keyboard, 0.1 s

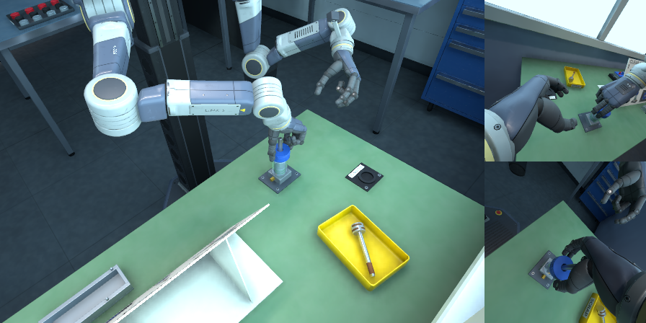R 57 639 629, -11 98 -14, 61 18 77, 59, tips 15 10 125, 23 83 126, 6 84 125, -10 41 66, -21 40 59. L 201 563 754, -62 57 -54, -66 0 75, 58, tips 15 -10 124, 24 -83 125, 7 -83 125, -10 -40 66, -21 -39 60. Base. Camera 751, -5 73 68, 100 7 0

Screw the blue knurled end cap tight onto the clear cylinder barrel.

R> q13 x1 little 0 -1 1 L> x1
